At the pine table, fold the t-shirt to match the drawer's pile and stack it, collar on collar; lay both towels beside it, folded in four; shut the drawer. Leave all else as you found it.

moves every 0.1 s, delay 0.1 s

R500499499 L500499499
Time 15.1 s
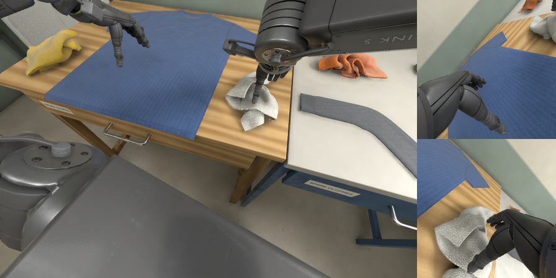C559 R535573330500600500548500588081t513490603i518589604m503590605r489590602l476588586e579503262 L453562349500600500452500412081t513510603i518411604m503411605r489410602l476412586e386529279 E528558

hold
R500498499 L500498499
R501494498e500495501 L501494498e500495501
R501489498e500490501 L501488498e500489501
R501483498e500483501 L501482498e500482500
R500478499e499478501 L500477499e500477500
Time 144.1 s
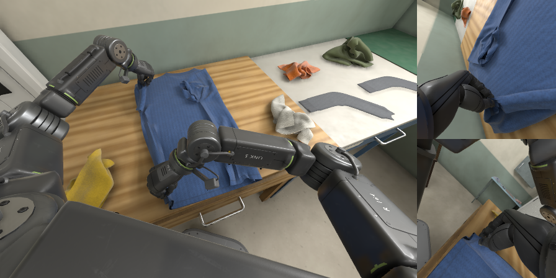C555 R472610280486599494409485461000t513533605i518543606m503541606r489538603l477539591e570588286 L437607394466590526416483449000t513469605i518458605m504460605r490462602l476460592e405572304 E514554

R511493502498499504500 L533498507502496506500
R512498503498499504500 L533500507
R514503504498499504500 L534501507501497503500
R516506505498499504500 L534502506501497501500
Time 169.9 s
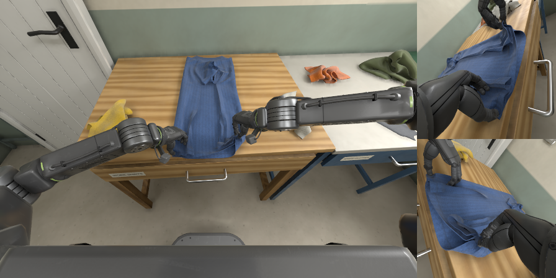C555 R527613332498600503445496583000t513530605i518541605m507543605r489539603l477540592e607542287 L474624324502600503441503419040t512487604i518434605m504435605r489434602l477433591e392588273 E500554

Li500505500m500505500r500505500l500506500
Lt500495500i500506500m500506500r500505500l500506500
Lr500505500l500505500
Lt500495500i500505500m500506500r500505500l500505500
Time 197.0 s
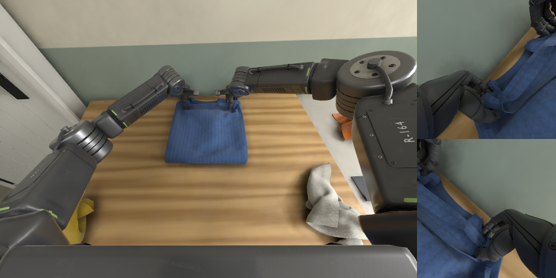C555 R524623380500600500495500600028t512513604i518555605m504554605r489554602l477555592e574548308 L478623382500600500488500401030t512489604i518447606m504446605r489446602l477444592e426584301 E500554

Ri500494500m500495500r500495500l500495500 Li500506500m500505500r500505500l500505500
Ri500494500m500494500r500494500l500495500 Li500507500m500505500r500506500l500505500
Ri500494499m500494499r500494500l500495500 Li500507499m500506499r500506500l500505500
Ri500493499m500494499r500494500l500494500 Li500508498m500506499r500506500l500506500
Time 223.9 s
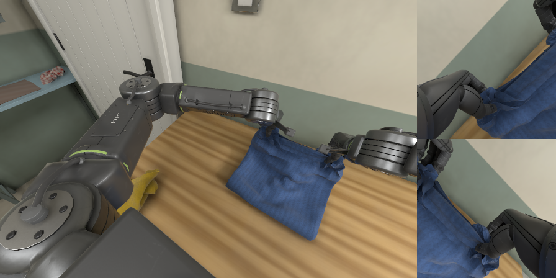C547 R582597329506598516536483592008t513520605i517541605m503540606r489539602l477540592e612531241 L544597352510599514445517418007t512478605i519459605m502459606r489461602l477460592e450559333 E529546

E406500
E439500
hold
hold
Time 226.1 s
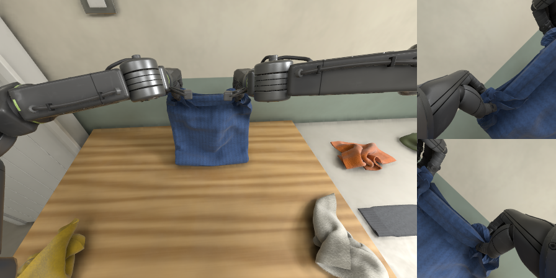C547 R523567360494590544488456589007t513522605i517542605m502541607r489539602l477540592e595522286 L478566361506590544489544411006t513477605i518459605m505459607r489461602l477460592e403546293 E500546

R501465503510501502500 L500466501509501499500
R501465502510501501500 L500465501509501499500
R500465502509500501500 L500465501510501499500
R500466502509500501500e500492495 L500466502510501499500e499490497
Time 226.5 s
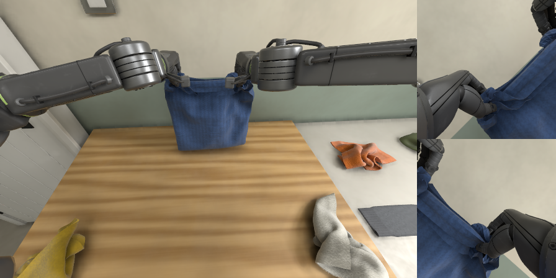C547 R523555361493584553489446584007t513522605i517542605m502541607r489539602l477540592e596519284 L479555362507585553489553416006t513477605i518459605m505459607r489461602l477460592e402543292 E500546

R500467503509500501500e500492495 L500467501509501499500
R500476502507500501500 L500476501507501499500
hold
hold
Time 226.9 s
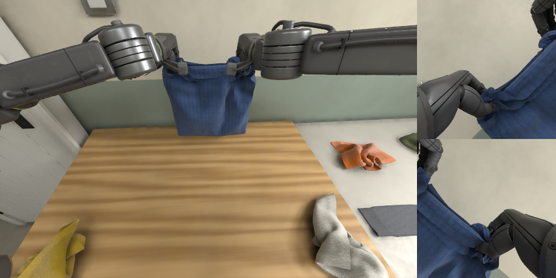C547 R523546363492579560489439579007t513522604i517542605m502541607r489539602l477540592e596517282 L479546363509579560488561421006t513477605i518459605m505459607r489461602l477460592e402540291 E500546

L500498499
hold
hold
hold
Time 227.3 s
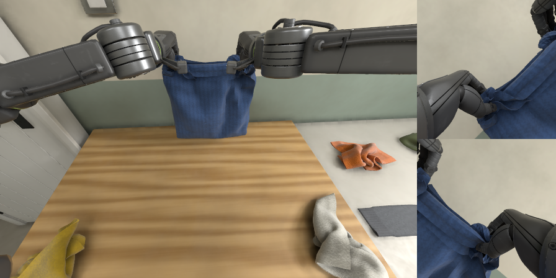C547 R523545363492579561490438578007t513522604i517542605m502541607r489539602l477540592e596517282 L479545363509579561488562422006t513477605i518459605m505459607r489461602l477460592e402540291 E500546

hold
hold
hold
hold
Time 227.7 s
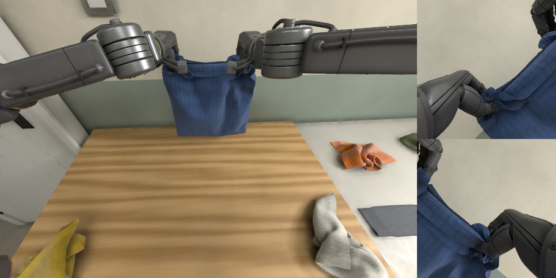C547 R523545363492579561490438578007t513522604i517542605m502541607r489539602l477540592e596517282 L479545363509579561488562422006t513477605i518459605m505459607r489461602l477460592e402540291 E500546

hold
hold
hold
hold
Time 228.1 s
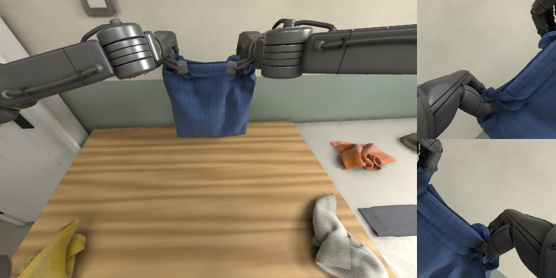C547 R523545363492579561490438578007t513522604i517542605m502541607r489539602l477540592e596517282 L479545363509579561488562422006t513477605i518459605m505459607r489461602l477460592e402540291 E500546

hold
B497500499
B489501497
B478502495
B467502492
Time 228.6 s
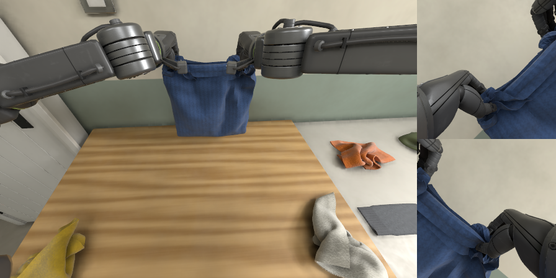C547 R523546363492579561490439578007t513522604i517542605m502541607r489539602l477540592e596517281 L479546363509579561488561422006t513477605i518459605m505459607r489461602l477460592e402540290 E500546

B458503489
B450504487
B443505485
B438505484
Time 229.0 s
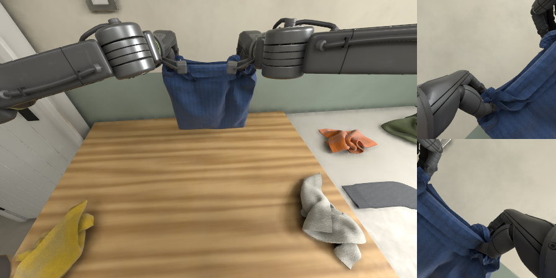C547 R523545362492579561490438578007t513522604i517542605m502541607r489539602l477540592e596517281 L479545363509579561488562422006t513477605i518459605m505459607r489461602l477460592e402540291 E500546

B435505484
B434505483
B435505483
B438505484
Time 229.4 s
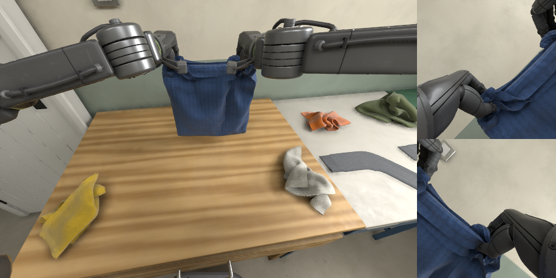C547 R523545363492579561490438578007t513522604i517542605m502541607r489539602l477540592e596517282 L479545363509579561488562422006t513477605i518459605m505459607r489461602l477460592e402540291 E500546

B443505486
B449504487
B457503489
R501500500 B466503491
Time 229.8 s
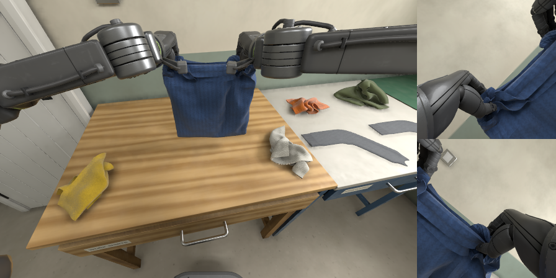C546 R523545363492579561490438578007t513522604i517542605m502541607r489539602l477540592e596517283 L479545364509579561488562422006t514477605i518459605m505459607r489461602l477460592e402540292 E500546

B476502493
B487501496
B495501498
B497505496
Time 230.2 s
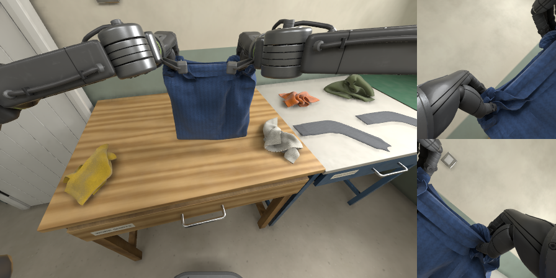C546 R523545364492579561490438578007t513522604i517542605m502541607r489539602l477540592e596517284 L479545364509579561488562422006t514477605i518459605m505459607r489461602l477460592e402540293 E500546

B494512492
B490519487
B486526481
B483532477
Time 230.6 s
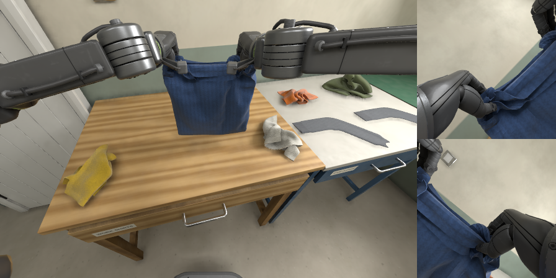C547 R523546363492579561490439578007t513522604i517542605m502541607r489539602l477540592e595517281 L478545363509579561488561422006t514477605i518459605m505459607r489461602l477460592e401540290 E500546

B480538473
B477543469
B475547465
B473552462
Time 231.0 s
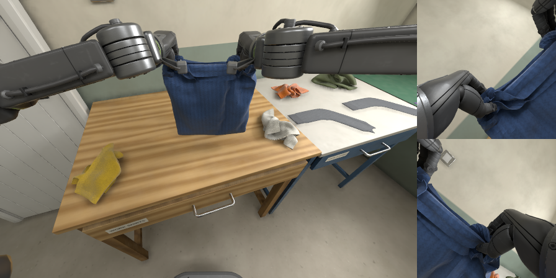C547 R523545363492579561490438578007t513522604i517542605m502541607r489539602l477540592e594517279 L479545363509579561488562422005t514477605i518459605m505459607r489461602l477460592e400540291 E500546

B472556460
B470558458
B469560457
B468562455
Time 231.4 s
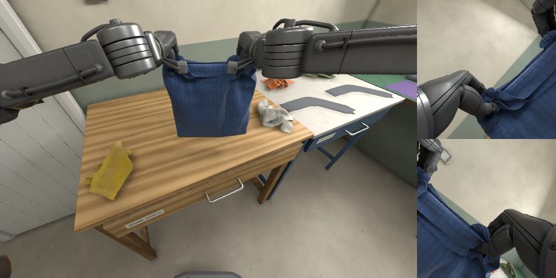C547 R523545363492579561490438578007t512522604i517542605m502541607r489539602l477540592e596517282 L479545363509579561488562422005t514477605i518459605m505459607r489461602l477460592e402540291 E500546

B468563454
B468563454
B469562456
B469561457
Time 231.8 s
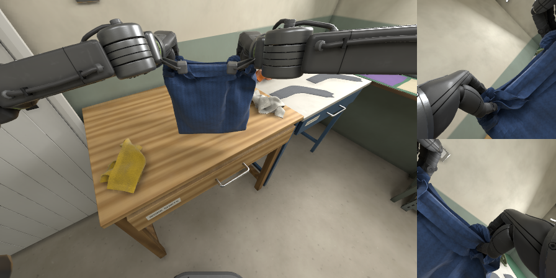C547 R523545363492579561490438578007t512522604i517542605m502541607r489539602l477540592e596517282 L479545363509579561488562422005t515477605i518459605m505459607r489461602l477460592e402540292 E500546

B470558458
B472555460
B474551463
B475547466
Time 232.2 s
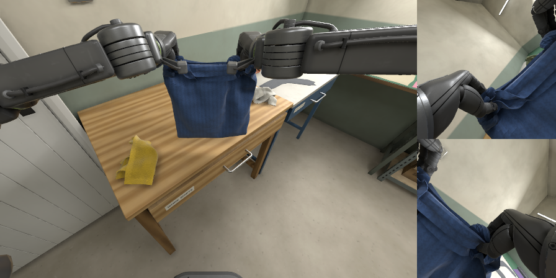C546 R523545363492579561489438578007t512522604i517542605m502541607r489539602l477540592e596517283 L479545364509579561488562422005t515477605i518459605m505459607r489462602l477460592e402540292 E500546

B478542469
B481537473
B484531478
B486525482
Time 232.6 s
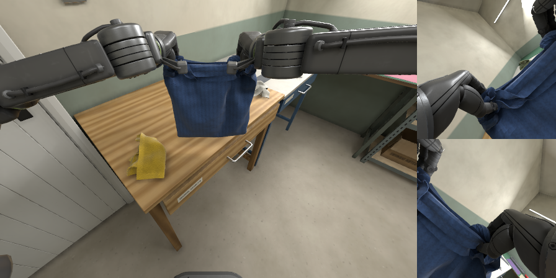C546 R523545363492579561489438578007t511522604i517542605m502541607r489539602l477540592e597517283 L479545364509579561488562422005t516477605i518459605m505459607r489462602l477460592e403540292 E500546

B490518487
B494511491
B497505496
B499505497
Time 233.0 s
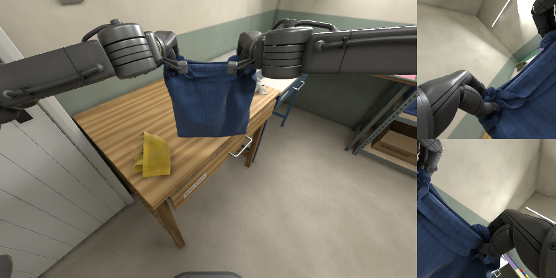C546 R523545363492579561489438578007t511522604i517542605m502541607r489539602l477540592e597517283 L479545364509579561488562422005t516477605i518459605m505459607r489462602l477460592e403540292 E500546

B500511492
B500521485
B500531479
B500539473
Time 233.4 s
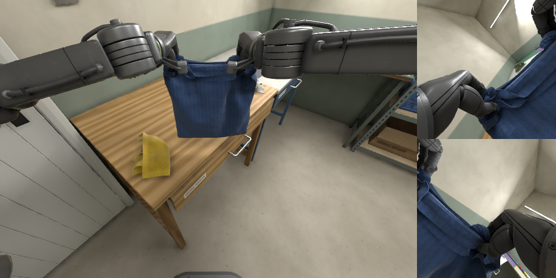C547 R523546363492579561490438578007t511522604i517541605m502541607r489539602l477540592e594517282 L478545363509579561488561422005t516477605i518459605m505459607r489462602l477460592e400540291 E500546

B500546468
B500553464
B500558460
B500561457
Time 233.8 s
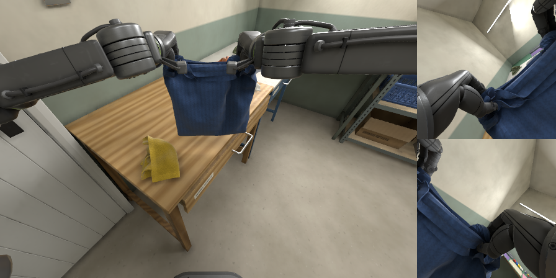C547 R523545363492579561490438578007t511522604i517541605m502541607r489539602l477540592e596517282 L479545363509579561488562422005t516477605i518459605m505460607r489462602l477460592e402540291 E500546

B500564456
B501566455
B501566454
B501565455
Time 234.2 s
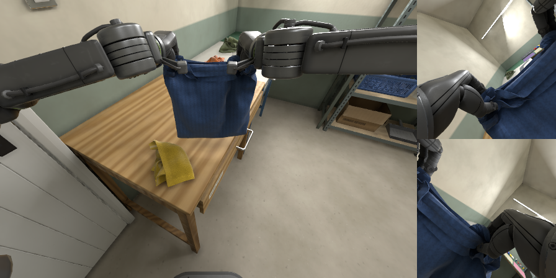C547 R523545363492579561490438578007t511522604i517541605m502541607r489539602l477540592e596517283 L479545363509579561488562422005t516477605i518459605m505460607r489462602l477460592e402540292 E500546

B501562457
B501558459
B500553463
B500547467
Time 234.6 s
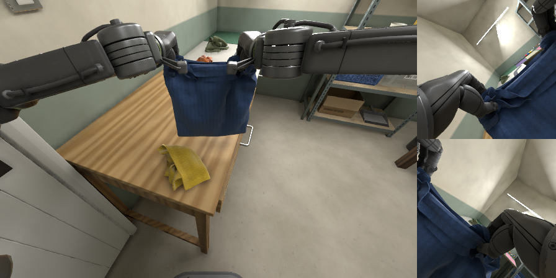C547 R523545363492579561489438578006t511522604i517541605m502541607r489539602l477540592e597517282 L479545364509579561488562422005t516477605i518459605m505460607r489462602l477460592e403540292 E500546

Rt503520495 B500539472
B500531478
B499523484
Rt504520494i499488495 B499514490
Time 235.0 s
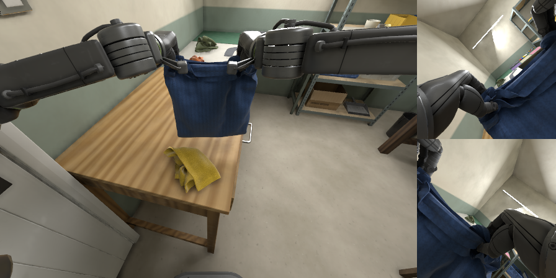C547 R523545363492579561489438578007t510522605i517541605m502541607r489539602l477540592e597517282 L479545363509579561489562422005t517477605i518459605m505460606r489462602l477460592e403540291 E500546

B500506496
hold
Rt503522494i495491496 B501501500
B501502499
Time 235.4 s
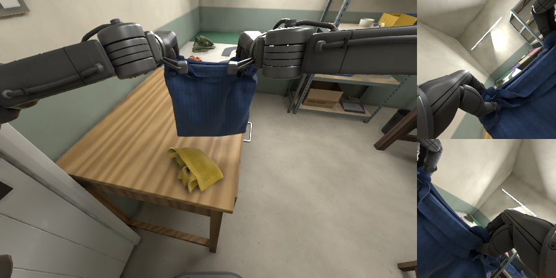C547 R523545363492579561490438578006t511521605i521538604m502540607r489539602l477540592e597517282 L479545363509579561488562422005t517477605i518459605m505460606r489462602l477460592e403540292 E500546

B502503498
B502505498
B503506497
B503506497
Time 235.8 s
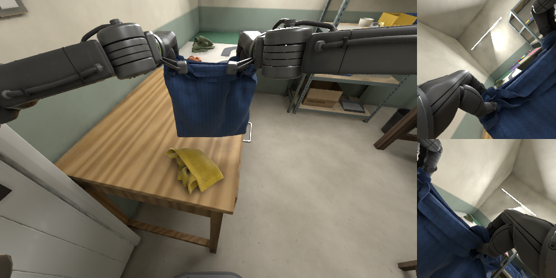C547 R523545363492579561490438578006t511521605i519540605m502540607r489539602l477540592e596517282 L479545363509579561488562422005t517477605i518459605m505460606r489462602l477460592e402540291 E500546

B503506497
B503507496
B504508495
B505509495
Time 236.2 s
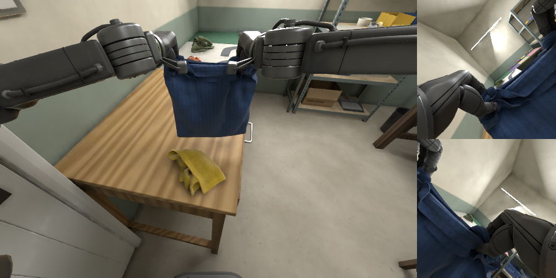C547 R523545363492579561490438578006t511521605i519540605m502540607r489539602l477540592e596517282 L479545363509579561488562422005t517477605i518459605m505460606r489462602l477460592e402540291 E500546

B505509496
B504509496
B504509495
B505510495
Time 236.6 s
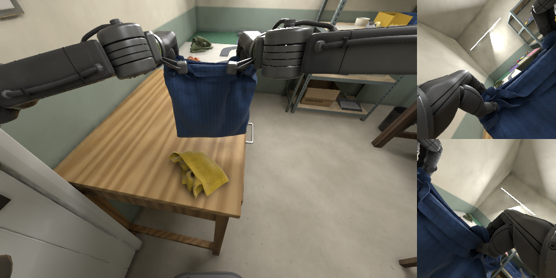C547 R523545363492579561490439578006t511521605i519540605m502540607r489539602l477540592e596517282 L479545363509579561488562422005t517477605i518459605m505460606r489462602l477460592e402540291 E500546

B505510495
B505509495
B505509495
B505509495
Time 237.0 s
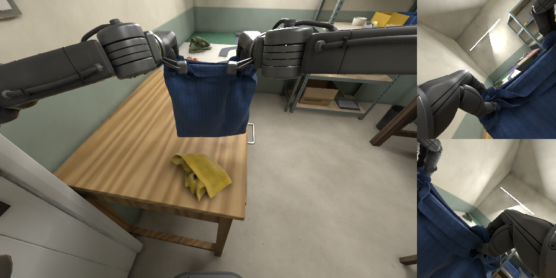C547 R523545363492579561490438578006t511521605i519540605m502540607r489539602l477540592e596517282 L479545363509579561488562422005t517477605i518459605m505460606r489462602l477460592e402540291 E500546

B504508496
B504507496
B503507496
B503507496
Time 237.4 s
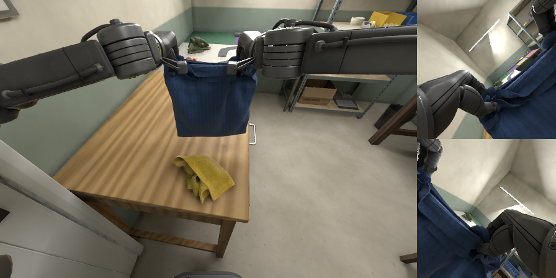C547 R523545363492579561490438578006t511521605i519540605m502540607r489539602l477540592e596517282 L479545363509579561488562422005t517477605i518459605m505460606r489462602l477460592e402540291 E500546

B503506497
B503505498
B502504498
B501503498
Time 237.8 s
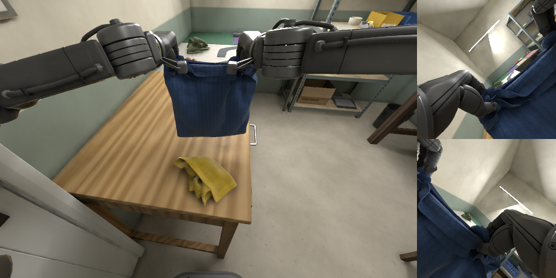C547 R523545363492579561490438578006t510521605i519540605m502540607r489539602l477540592e596517282 L479545363509579561488562422005t517477605i518459605m505460606r489462602l477460592e402540291 E500546

B501502499
hold
hold
hold
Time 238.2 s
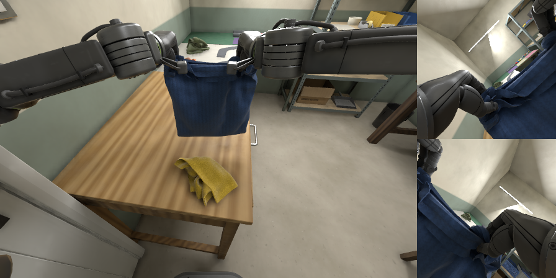C547 R523545363492579561490438578006t510521605i519540605m502540607r489539602l477540592e596517282 L479545363509579561488562422005t517477605i518459605m505460606r489462602l477460592e402540291 E500546

hold
hold
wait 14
R504499498499502500500 L507500507501503501500
R508500497498505500500 L514500515503506501500
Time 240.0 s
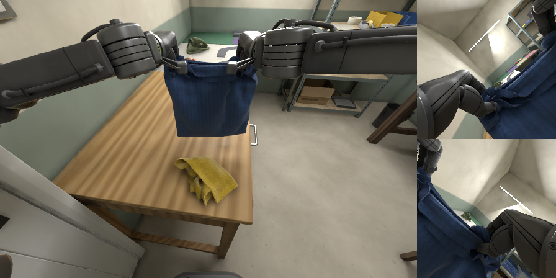C547 R523545363492579561490439578006t510521605i519540605m502540607r489539602l477540592e596517282 L479545363509579561488562422005t517477605i518459605m505460606r489462602l477460592e402540291 E500546

R511500496497506500500 L520501522504509502500
R512500496497507500500 L522501524504510502500
R512500496497507500500 L523501524505510502500
R512500496497507500500 L523500524505510502500
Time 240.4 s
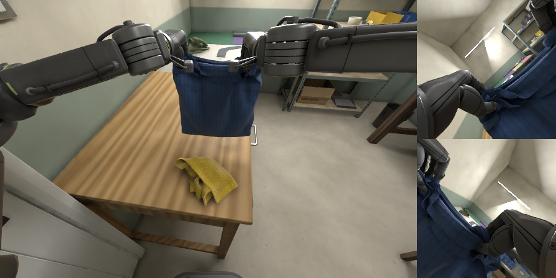C547 R526546362496581559495441581006t510521605i519539605m502540607r489539602l477540592e596517281 L485546371513577563480564426005t517477605i518459605m505460606r489462602l477460592e406541294 E500546

R512500496497507500500 L523500524505510502500
R512500497497507501500 L522501525505510502500e519502511
R512500497497508501500 L522501525505510502500
R511500497497508500500 L522501524505510502500
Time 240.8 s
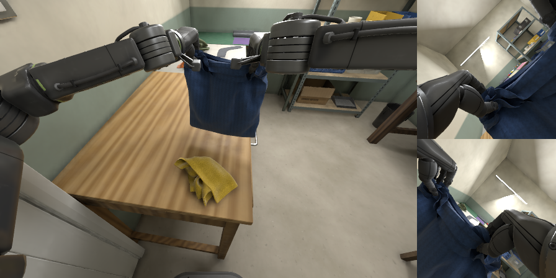C547 R531546361500583556502444583006t510521605i519539605m502540607r489539602l477540592e597516280 L493546379518574565470567432004t517477605i518459605m505460606r489462602l477460592e412542298 E500546

R510500496497507500500 L523500524505510502500
R509500497498507500500 L523501523505510502500
R508501498498507501500e497496500 L525502521506510502500
R506502499499507501500e495496502 L526503519506509502500
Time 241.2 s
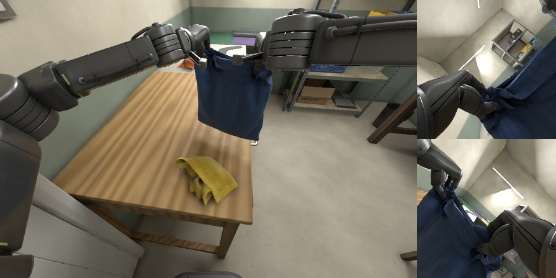C547 R534546361504584554509446584006t510521605i519540605m502540607r489539602l477540592e597515280 L501546388524571566461569439004t517477605i518459605m505460606r489462602l477460592e419543301 E500546

R503503499500507502500i498490495e493495502 L528504517507509503500i499510496
R502503499501507502500 L529504516507508503500
R501504499501507502500e490493502 L530504515508508503500
R500504500501507502500e489491502 L530504515508508503500
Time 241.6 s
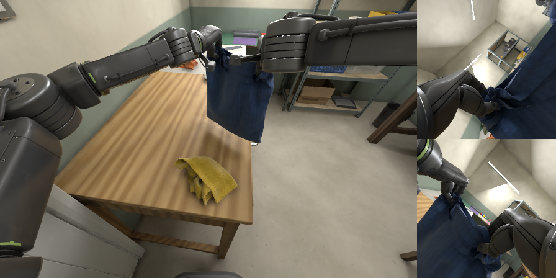C547 R535548361507585553517447583006t510522605i515541605m502540607r489539602l477540592e595514280 L510548394529568568453572449004t517477605i519459605m505460606r489462602l477460592e427544305 E500546

R500504500500507502500e488490502 L530505515508508503500t497480493
R500504500500507502500e488491502 L529505515508508503500
R501504500500507502500e488492502 L529505515507508503500
R501504500501506502500e488493502 L529505515507508502500t497480494
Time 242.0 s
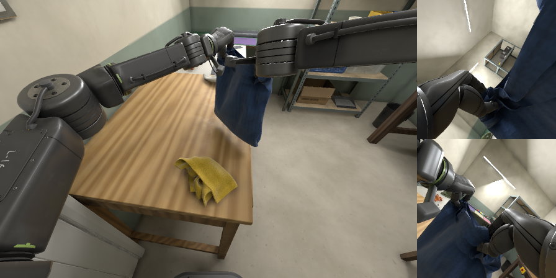C547 R536550361509585553525447581006t511522605i514541605m502540607r489539602l477540592e591511281 L520550399533563571446574459004t517476605i519459605m505460606r489462602l477460592e438545307 E500546

R501504500501507502500e488493502 L529505515507508503500
R500503500501506502500e488493502 L528504513507507502500
R500501499501505502500 L519500509506505502500i498510495
L510497503
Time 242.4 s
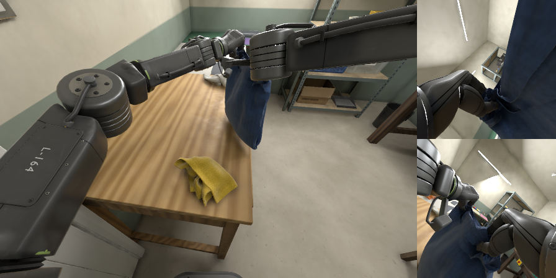C547 R536551362511584553532447579006t512523605i514542605m502540607r489539602l477539592e588508281 L530552405538559571441574470004t517476605i519459605m505460606r489462602l477460592e453543307 E500546

hold
R498499498
L498499498501499500500i496510496
hold
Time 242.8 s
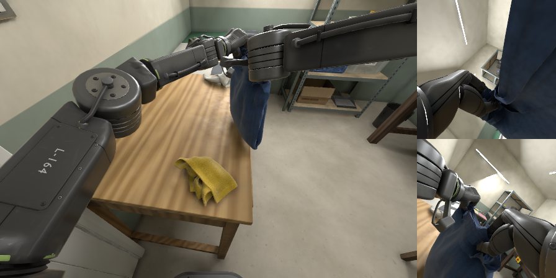C547 R536551362511584553534447578006t512523605i514542605m502540607r489539602l477539592e586508281 L532551406538558572440575473004t517476605i520459605m505460606r489462602l477460592e459543306 E500546

hold
Li500511495
L498500498
hold
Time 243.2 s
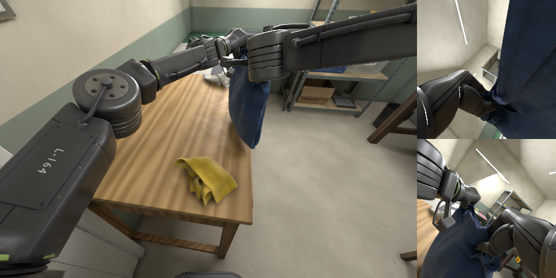C547 R536551362511584553534447578006t512523605i514542605m502540607r489539602l477539592e586508281 L532551406538557573440575473003t515476605i515459605m505460606r489462602l477460592e459543307 E500546

hold
hold
hold
hold
